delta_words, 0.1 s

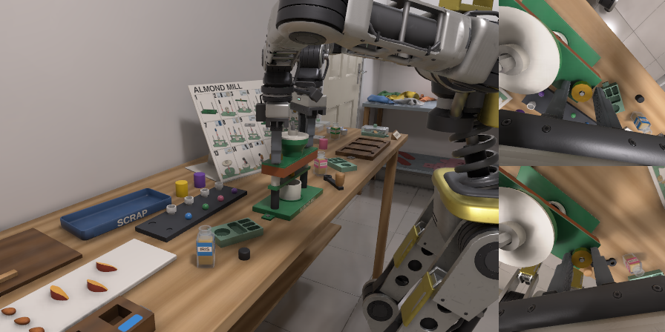R 146 229 928, 0 100 0, -29 0 96, 29. L 60 229 793, 0 100 0, -5 0 -100, 37. Base. Camera 1193, 0 31 95, 100 0 0

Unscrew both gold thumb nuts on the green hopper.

R right 1 ccw 30 close 10 L right 1 cw 29 B500500500
